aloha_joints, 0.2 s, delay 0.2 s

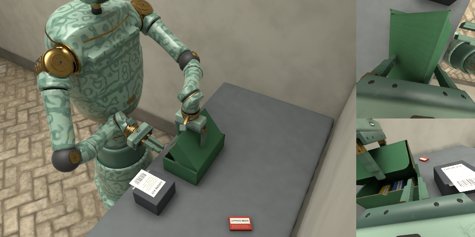R joints 41 38 -103 123 -9 -119 142, 386 -138 893, 98 -4 -22, -4 -100 0, 14. L joints 66 -2 -67 72 97 -125 17, 479 -48 918, 1 0 -100, -100 4 -1, 98. Torso joints 353. Base. Camera 855 -723 1744, -39 62 -68, 86 51 -3
[1.158, -0.042, -1.167, 1.258, 1.697, -2.186, 0.289, 0.89, 0.716, 0.657, -1.805, 2.144, -0.161, -2.080, 2.482, 0.13, 0.353, 0.000, 0.000, 0.000]

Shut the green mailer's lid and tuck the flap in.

[1.143, -0.047, -1.169, 1.235, 1.671, -2.165, 0.265, 0.82, 0.791, 0.866, -1.931, 2.213, -0.240, -2.013, 2.413, 0.15, 0.354, 0.000, 0.000, 0.000]
